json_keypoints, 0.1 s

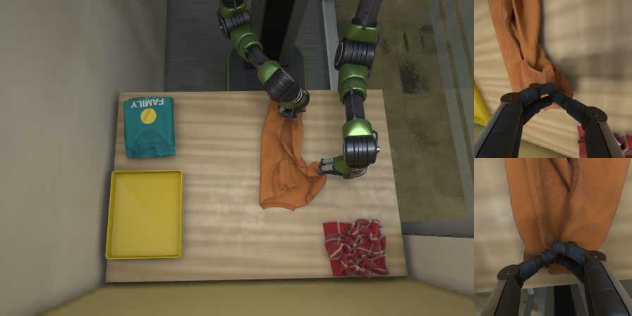R 444 10 36, 0 0 -100, -2 -100 0, 0, tips 0 -6 141, 12 6 144, -12 8 144. L 680 104 108, -3 -37 -93, 25 89 -37, 0, tips 0 5 142, 12 -7 144, -12 -7 144. Base. Camera 859 -205 1093, -22 1 -97, 1 100 1
{"right": {"points": [443.8, 9.6, 155.9, 444.4, 19.9, 36.0, 444.0, -0.1, 35.9], "thumb": [0.0, -5.6, 141.2], "index": [11.5, 6.3, 143.6], "middle": [-11.5, 7.8, 144.4]}, "left": {"points": [684.2, 148.5, 219.5, 682.9, 112.5, 104.6, 677.9, 94.6, 112.0], "thumb": [0.0, 5.2, 142.2], "index": [11.5, -6.5, 144.3], "middle": [-11.5, -6.9, 144.3]}, "base": [0.0, 0.0, 0.000]}

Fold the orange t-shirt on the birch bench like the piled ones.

{"right": {"points": [442.7, 14.6, 174.5, 443.4, 23.9, 54.4, 442.8, 3.9, 54.6], "thumb": [0.0, 7.4, 134.1], "index": [11.5, -4.5, 138.5], "middle": [-11.5, -5.2, 138.4]}, "left": {"points": [685.2, 152.5, 217.8, 683.9, 116.5, 102.9, 678.9, 98.7, 110.3], "thumb": [0.0, -10.5, 133.4], "index": [11.5, 6.0, 138.4], "middle": [-11.5, 5.6, 138.4]}, "base": [0.0, -0.2, 0.000]}
